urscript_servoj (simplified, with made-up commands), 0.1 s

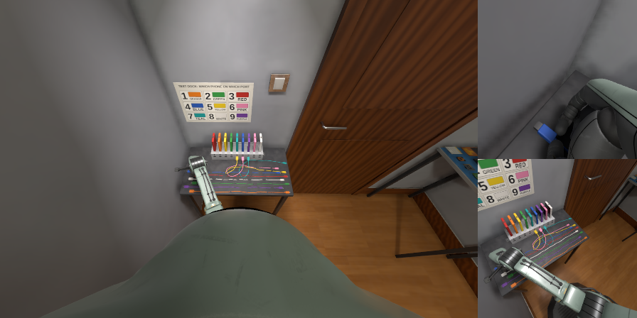R joints -25 15 81 4 -60 19, 610 302 777, -11 23 -97, 98 19 -7, 2, tips 23 40 128, 25 69 130, 8 53 83, -14 49 74. Torso joints 674. Base. Camera 102 1 1644, 58 1 -82, 2 -100 0
servoj([-0.4428, 0.2646, 1.4058, 0.0635, -1.0529, 0.3234])
rq_move(251)
set_thumb([0.023, 0.040, 0.128])
set_index([0.025, 0.069, 0.130])
set_middle([0.008, 0.053, 0.083])
set_ring([-0.014, 0.049, 0.074])
set_torso([0.674])
set_base([0.000, 0.000, 0.0000])

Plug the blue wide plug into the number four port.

servoj([-0.4426, 0.2637, 1.4056, 0.0645, -1.0549, 0.3222])
rq_move(254)
set_thumb([0.023, 0.043, 0.127])
set_index([0.025, 0.066, 0.129])
set_middle([0.008, 0.053, 0.081])
set_ring([-0.014, 0.049, 0.072])
set_base([0.000, 0.000, 0.0001])
